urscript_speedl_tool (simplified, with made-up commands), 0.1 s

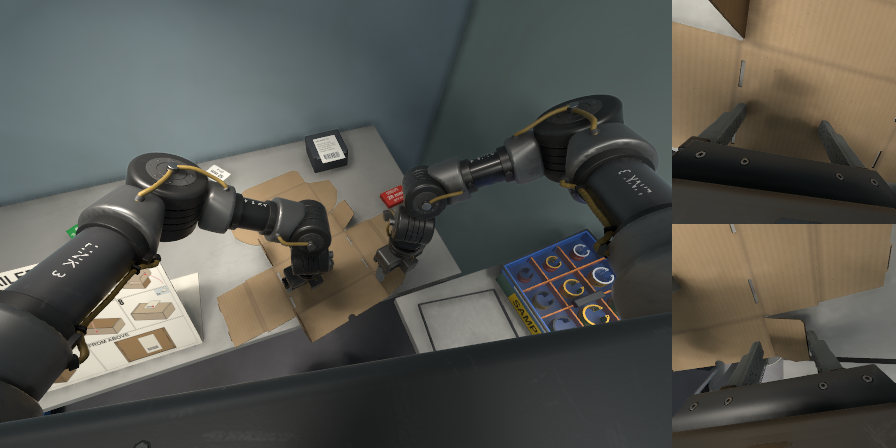R 142 710 313, -6 100 -4, 86 7 51, 61. L -75 741 306, -11 98 18, 86 0 51, 100. Base. Head -9 57. Camera 757, 0 84 54, 100 0 0

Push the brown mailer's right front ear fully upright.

right: speedl(in_tool([0.001, -0.079, -0.067, 0.21, 0.02, 0.01]), a=5)
right: rq_move(140)
left: speedl(in_tool([0.000, 0.000, 0.000, 0.00, 0.00, 0.00]), a=5)
left: rq_move(22)
set_base([0.000, 0.000, 0.00])
set_head([0.00, 0.00])
